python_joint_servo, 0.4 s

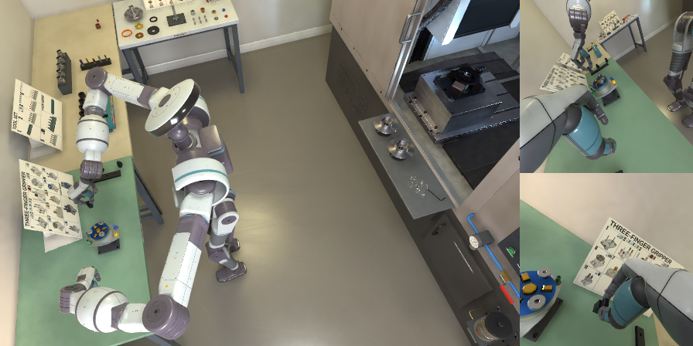R joints 95 48 -108 125 40 -72 91, 580 -123 174, -1 -1 -100, 100 -3 -1, 4, tips 22 41 153, 24 74 155, 9 55 80. L joints 110 70 -122 106 126 -52 -70, 542 327 193, 0 0 -100, -6 100 0, 19, tips 22 -31 153, 23 -85 155, 9 -55 93. Torso joints 569. Base. Camera -76 993 1805, -11 -52 -84, -96 28 -5
right.servo_j([1.659, 0.845, -1.892, 2.181, 0.690, -1.261, 1.591])
right.gripper.move(0.004)
right.move_thumb(0.022, 0.041, 0.153)
right.move_index(0.024, 0.074, 0.155)
right.move_middle(0.009, 0.055, 0.080)
left.servo_j([1.913, 1.221, -2.124, 1.847, 2.196, -0.899, -1.229])
left.gripper.move(0.019)
left.move_thumb(0.022, -0.031, 0.153)
left.move_index(0.023, -0.085, 0.155)
left.move_middle(0.009, -0.055, 0.093)
torso.move(0.569)
base.move(0.000, 0.000, 0.000)

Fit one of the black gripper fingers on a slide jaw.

right.servo_j([1.710, 0.775, -1.873, 2.179, 0.773, -1.137, 1.394])
right.gripper.move(0.000)
right.move_thumb(0.022, 0.049, 0.150)
right.move_index(0.025, 0.066, 0.152)
left.servo_j([1.910, 1.220, -2.124, 1.845, 2.198, -0.898, -1.231])
left.move_index(0.022, -0.085, 0.154)
torso.move(0.570)
